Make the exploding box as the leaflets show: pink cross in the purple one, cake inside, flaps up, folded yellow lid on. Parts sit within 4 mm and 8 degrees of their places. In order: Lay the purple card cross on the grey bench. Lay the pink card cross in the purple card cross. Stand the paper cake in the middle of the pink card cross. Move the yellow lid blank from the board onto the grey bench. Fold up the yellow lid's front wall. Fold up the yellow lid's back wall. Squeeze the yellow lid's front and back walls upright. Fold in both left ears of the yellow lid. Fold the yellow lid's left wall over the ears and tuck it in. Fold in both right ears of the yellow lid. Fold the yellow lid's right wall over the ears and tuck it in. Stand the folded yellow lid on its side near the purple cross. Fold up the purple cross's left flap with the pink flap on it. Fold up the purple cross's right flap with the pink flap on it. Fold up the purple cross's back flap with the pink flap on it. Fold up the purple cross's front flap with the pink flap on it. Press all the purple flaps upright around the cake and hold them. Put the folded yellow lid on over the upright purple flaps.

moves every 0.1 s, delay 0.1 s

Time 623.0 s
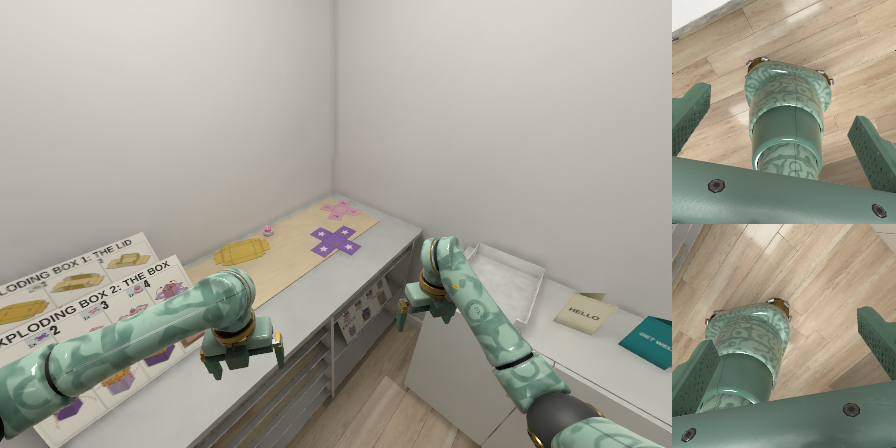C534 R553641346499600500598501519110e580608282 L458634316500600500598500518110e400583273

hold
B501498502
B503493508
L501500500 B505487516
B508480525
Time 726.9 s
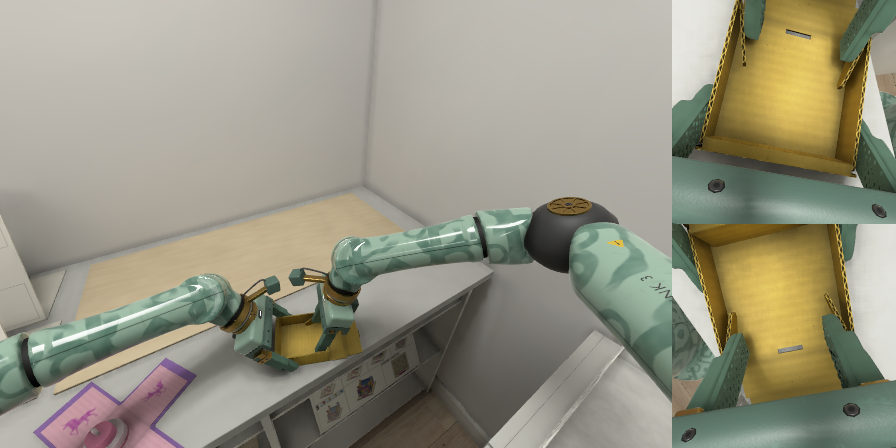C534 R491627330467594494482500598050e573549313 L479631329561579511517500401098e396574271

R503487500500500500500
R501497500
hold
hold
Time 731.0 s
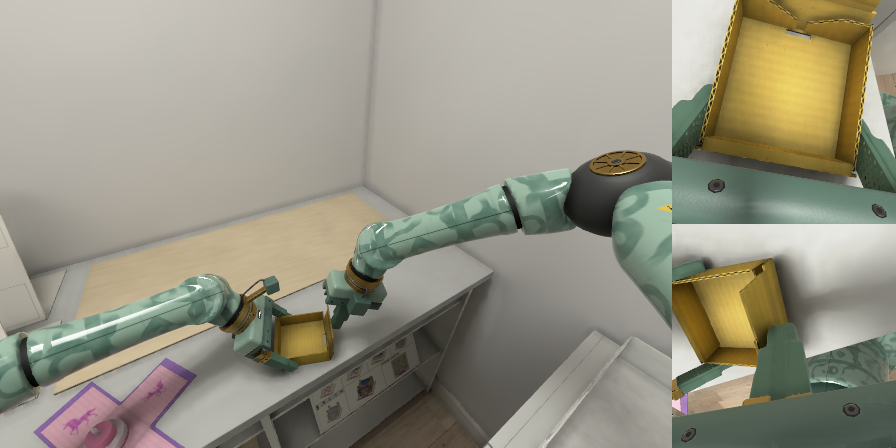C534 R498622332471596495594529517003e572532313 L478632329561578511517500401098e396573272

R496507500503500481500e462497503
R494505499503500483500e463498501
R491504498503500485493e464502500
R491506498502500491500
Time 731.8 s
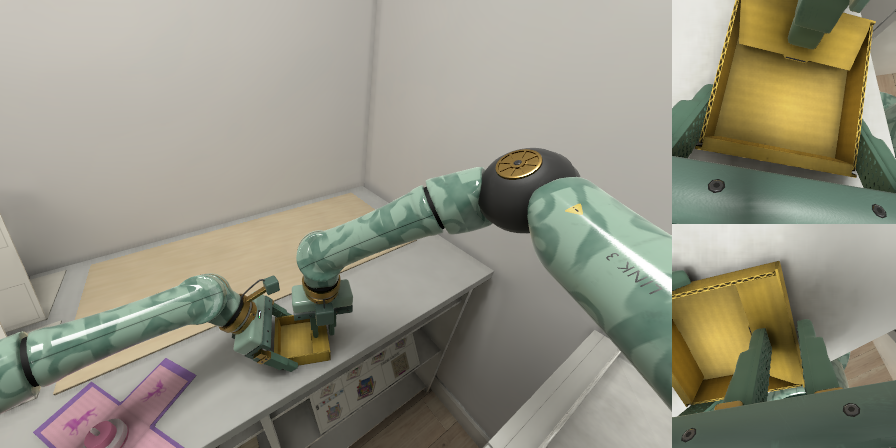C534 R494628331500600500598500517023e553534313 L478631329561578511517500401098e396573272

R504510500500500499493e503509501 L501502499
R504504501
R503499501500500500491
R504497501
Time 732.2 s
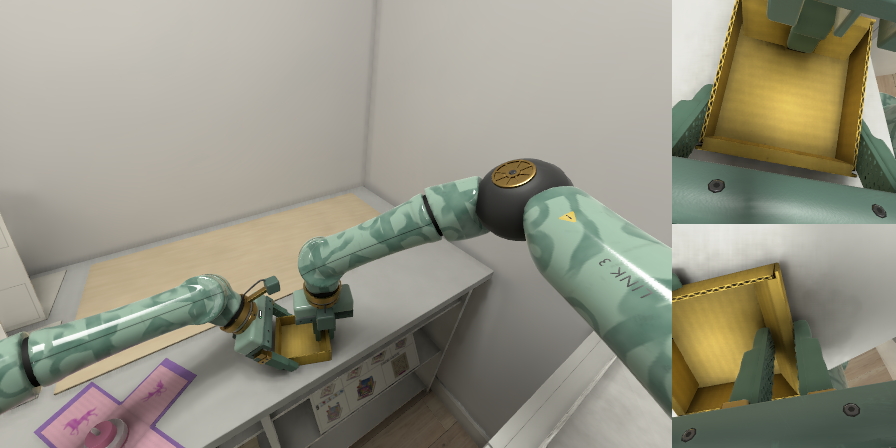C534 R494630331500600500598500517016e554537314 L479631329562578511517500401098e396573272

R503496501500500499494
R502496500
hold
hold
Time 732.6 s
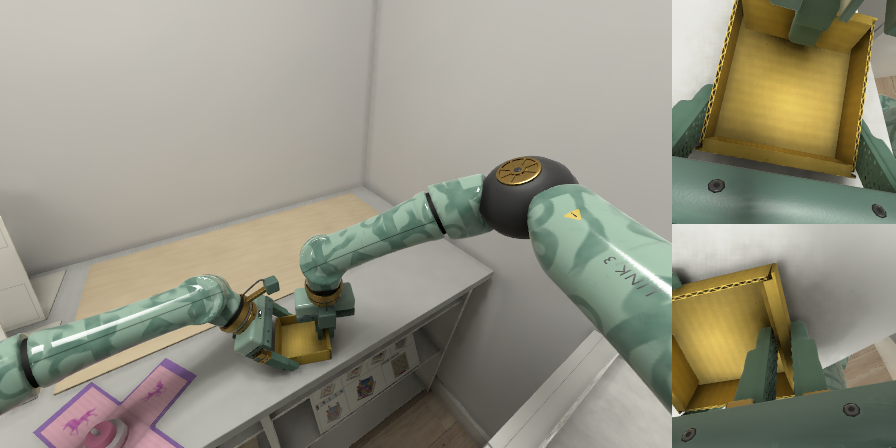C534 R495629331500600499598500517012e554536314 L479631329562578511517500401098e396574271

R501499500501500500494 L499503499500500501510
L499503499500500501503
R500500500500500499500 L499502499
R501503501501500494500 L492500498
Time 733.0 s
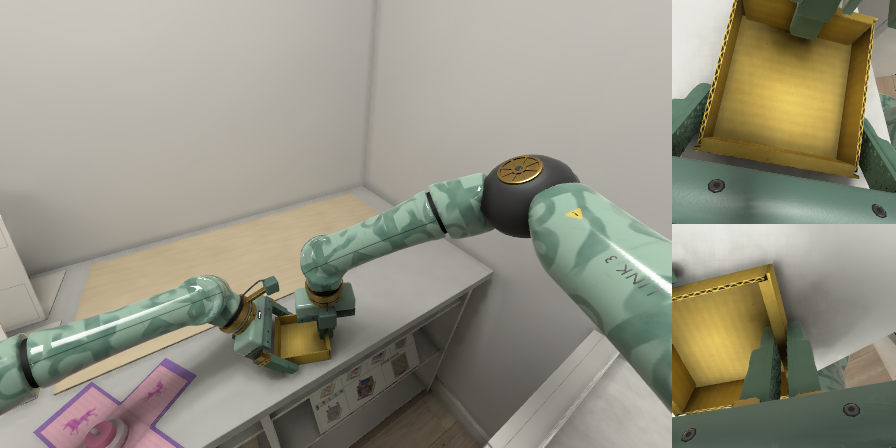C534 R495629331501600500599499517007e554536314 L479631329562578511517500401101e396574271

R501506500502500489500e479505498 L485498497
R500504499502500486500e475508497 L487497497
R501503499502500484500e471507495
R502503500503500483500e470510494
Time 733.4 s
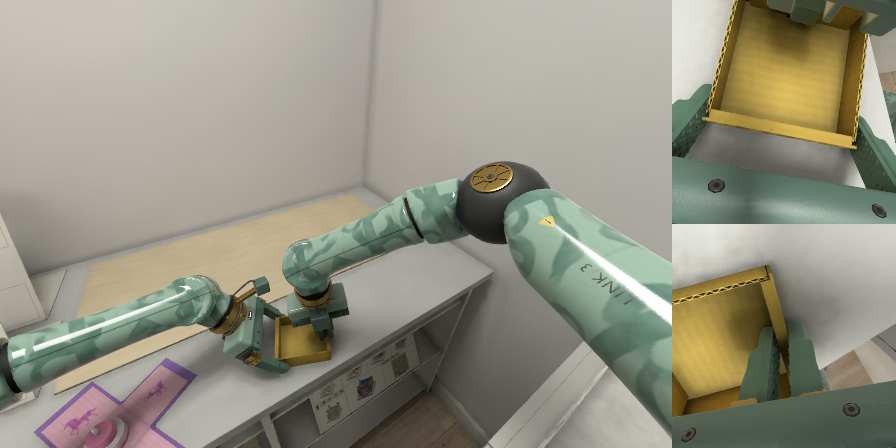C534 R495630331519598503597480517010e544538312 L474631328561578511517500401101e393573269

R502503500503500484500
R501503500502500490500e482510496
R501503499501500495500 L501500500500500500494
R501501499 L501500500
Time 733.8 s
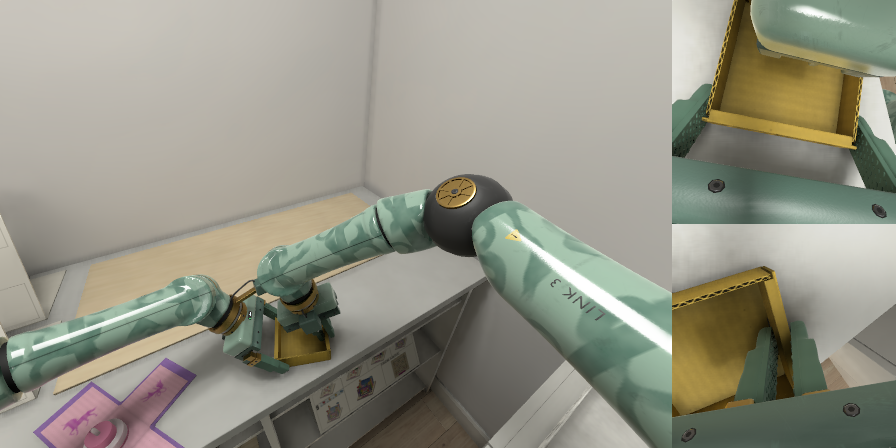C534 R495630331532595506593467517013e538540311 L474631328561578511517500402101e393573269

R501499499500500498511e499504500
Re500505500
R501500500
hold
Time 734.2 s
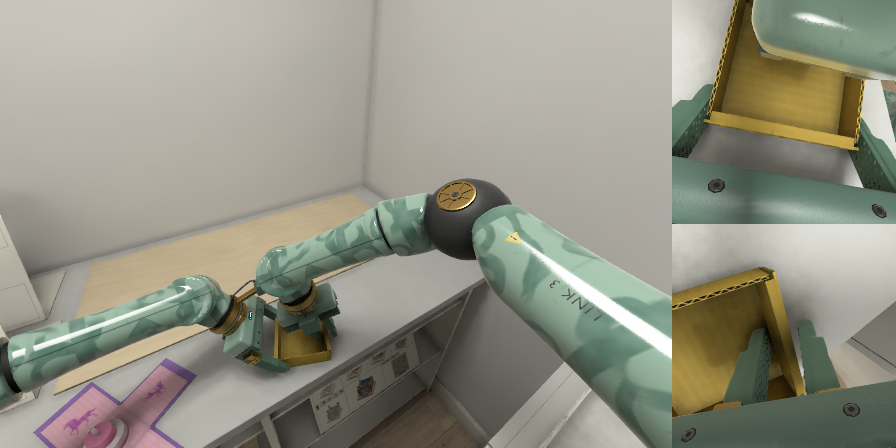C534 R496630331533594505593466517024e538542311 L474631328561578511517500401098e393573269

R500498499500500500500
R500492499499500505500 L500500499500500500495
R500486500498500511500
R500484500498500514500
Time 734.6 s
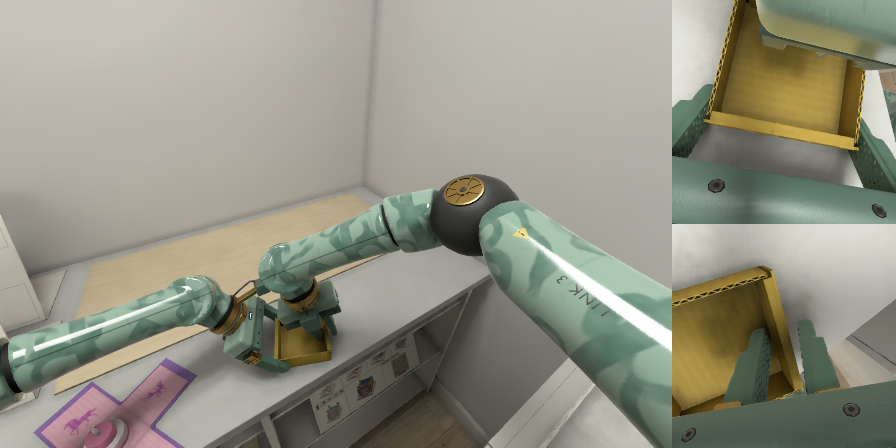C534 R496627331526597504595474517024e543539312 L474631328561578511517500401098e393573269

R500485500498500515500
R504492500497500516500
R509499501497500515500
R508507500498500509500
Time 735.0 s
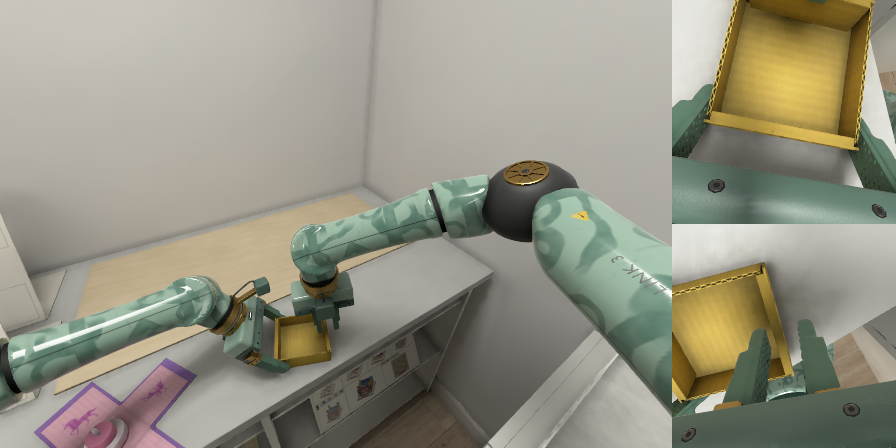C534 R497623331503600501598497518024e560538314 L474631328561578511517500401098e393573269

R503512500 L500499500
R500509500
R500504500
R500492500
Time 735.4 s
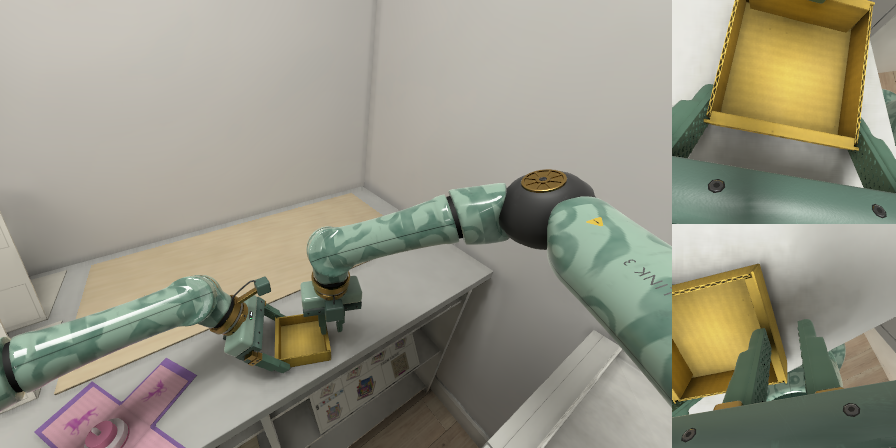C534 R498625332500600500598500518024e562540314 L474631329561578511517500402098e393573270

R499480500
R499482499
hold
hold
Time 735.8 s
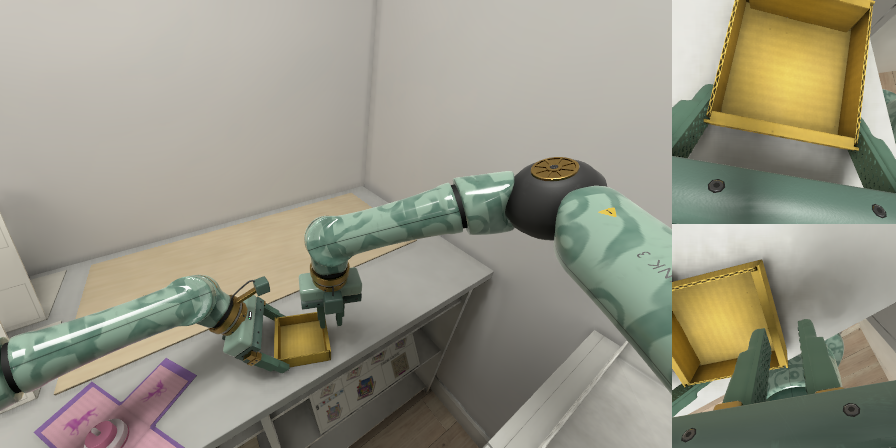C534 R498620331500600500598500518024e562537314 L474631328561578511517500401098e393573269

hold
R507483496500487500540
R516467493500474500540 L500497499
R529462488500465500540 L497482497
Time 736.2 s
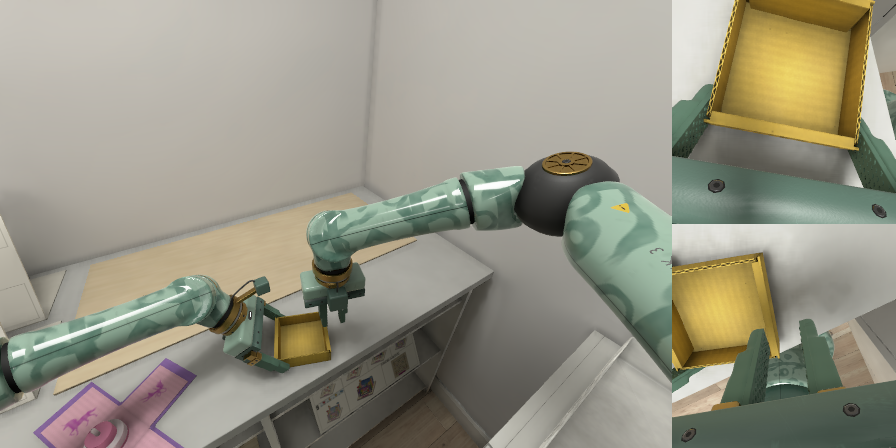C534 R500614330500600500595500531041e565535313 L474631328561578511517500401098e394573269

R539464484500459500540 L491465494500500502500
R546471480500457500540 L481454487498500512500
R551480478500457499540 L471451480495501523500
R554489477499457499540 L464455475493501530500
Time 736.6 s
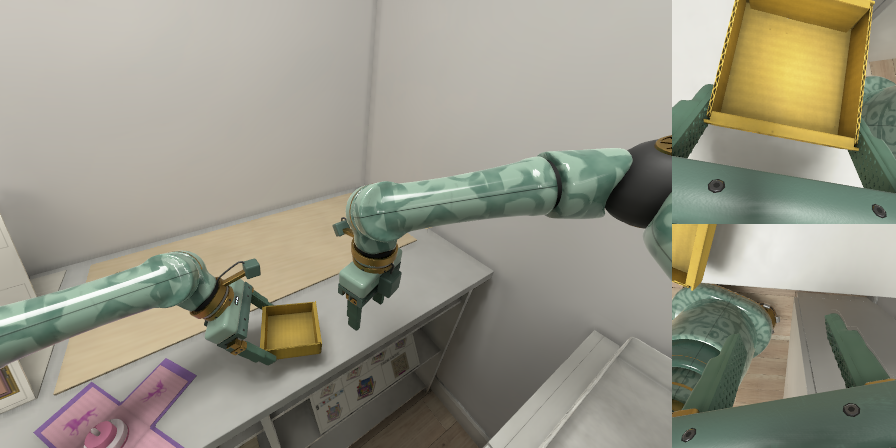C534 R517601323499600501560500580066e584530309 L468615324551585510518501402098e388563269

R553497477499458499525 L461462474493500531500e501441506
R544504481499465499500 L466472478495500527500
R532507486499474499500 L474481483496500520500
R517506492500486499500 L485491490497500511500
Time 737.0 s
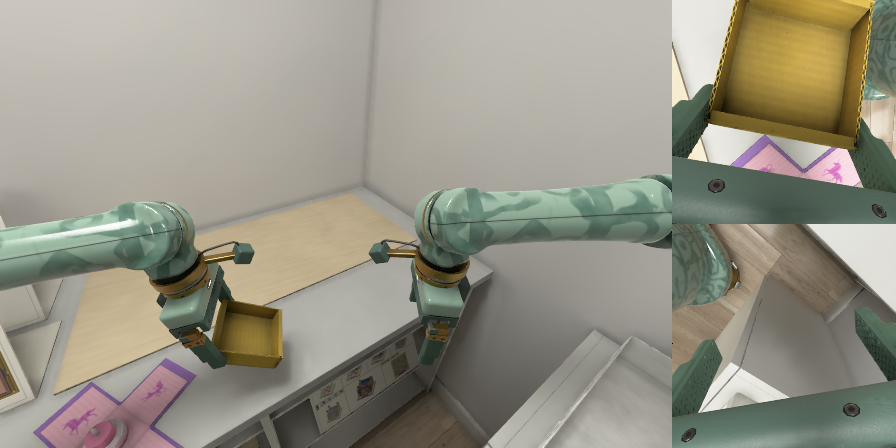C534 R538600315499600500507500600106e606534299 L453600314513599503517501402098e387540270

hold
hold
R500499500 L500500500500500501500
hold
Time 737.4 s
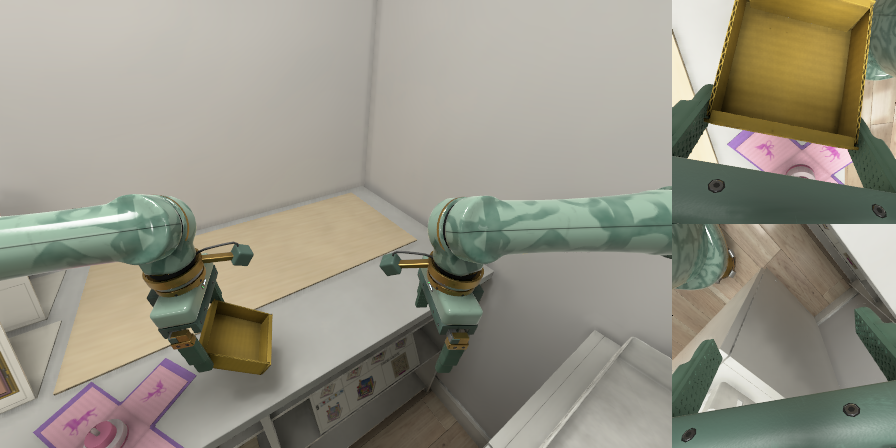C534 R541601314500600501499499600106e611536296 L450599312506600501518500402098e388535270

hold
hold
B500501500
B498506507
B494514520
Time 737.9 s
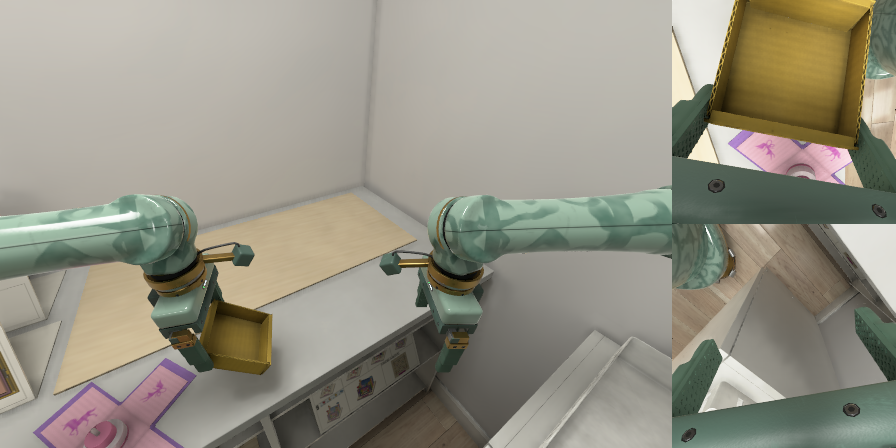C534 R540601314500600500499500600106e609536296 L450599312506600501518500402098e387535269

B489524533
L497499498 B485533544
B483539553
B481541557
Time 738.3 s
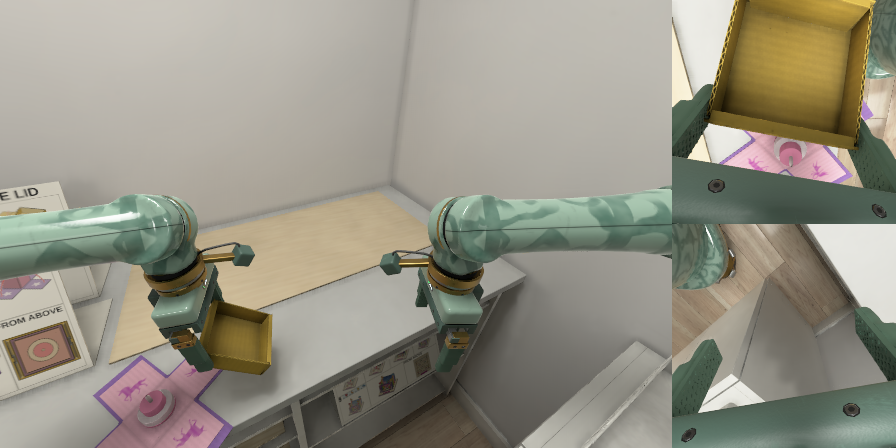C534 R541601314500600500499500600106e606536297 L450599312506600501518500402098e384535266

B480542558
B481541556
B483537550
B487530541
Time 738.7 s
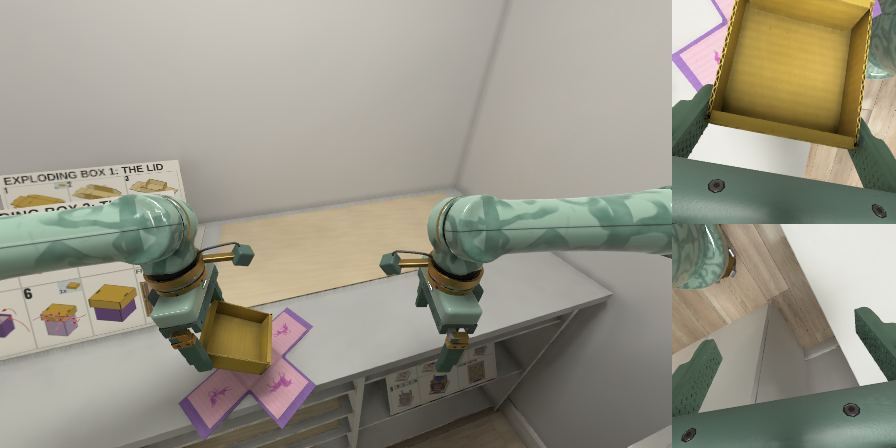C534 R541601314500600500499500600106e608536297 L451599313506600501518500402098e386535268

B491522529
B495512515
hold
hold
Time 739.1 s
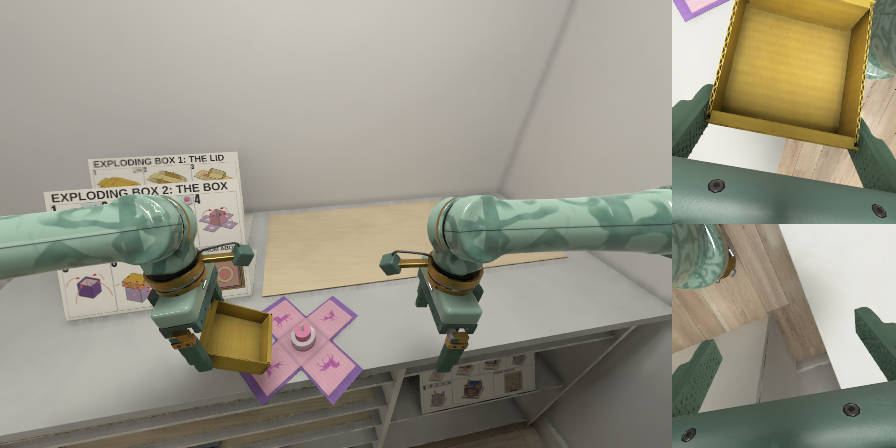C534 R541601314501600501499499600106e611536296 L451599313506600501518500402098e389535271

hold
hold
hold
hold
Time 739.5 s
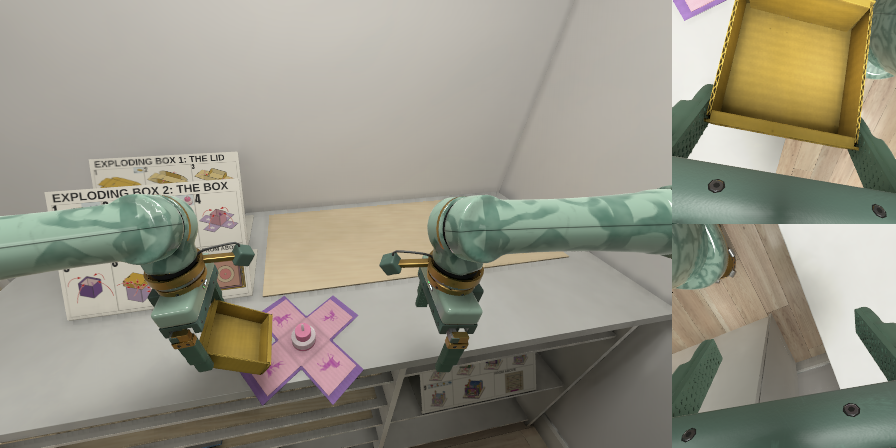C534 R541601314500600500499500600106e611536296 L450599312506600501518500402098e388535271

L499499500500500501500
L493498501498499505500
L487497502497498509500
L483496503496498513500
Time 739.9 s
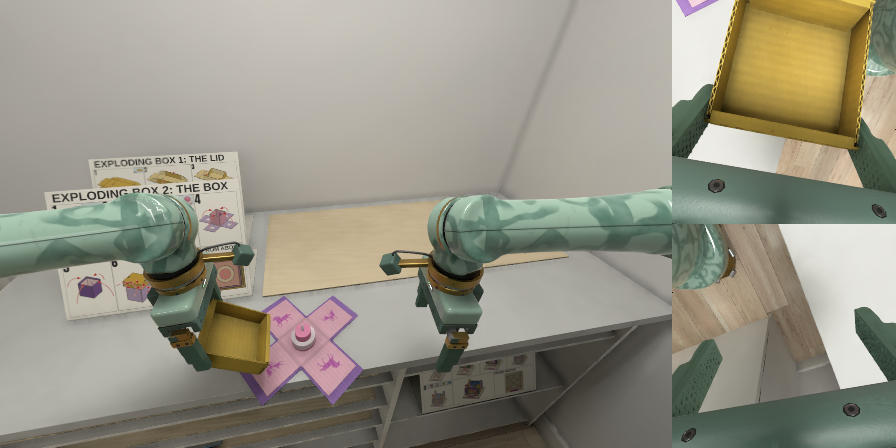C534 R541601314500600500499500600106e611536296 L449599313503600500518500402098e389534271

L481496503495498515500
L479496504495497516500
L479497504495497517500
L480498504495498517500
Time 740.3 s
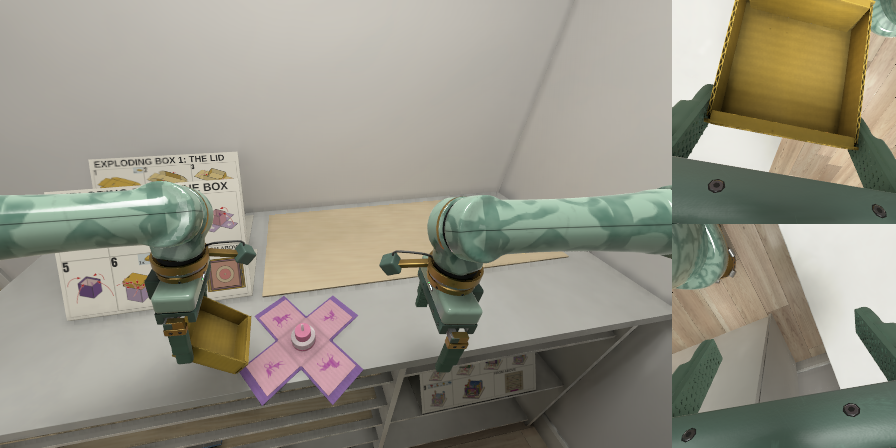C534 R541601314500600500499500600106e610536296 L441597314482598493522497403098e395528275

L480498504496498517500
L479499504496497517500
L480500504496497516500
L480502504496498516500
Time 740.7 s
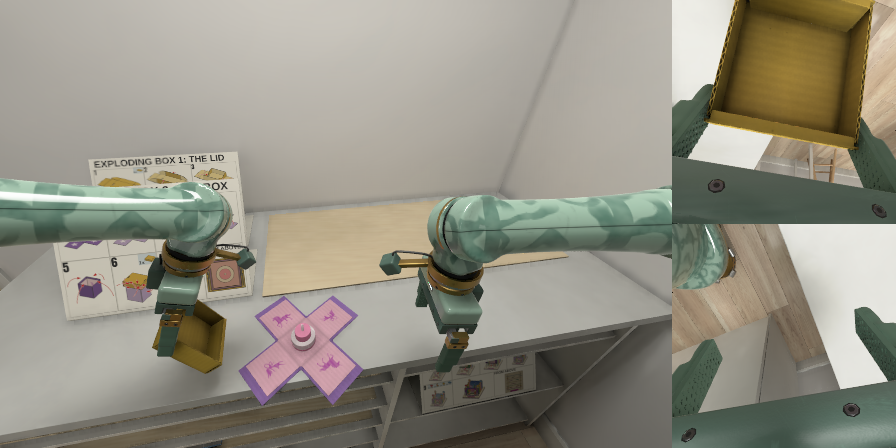C534 R541601314500600500499500600106e610536296 L430597317455588484528497404098e406524280

L480504503496498517500
L482507503497499517500
L484510503497499516500
L489511503497499514500
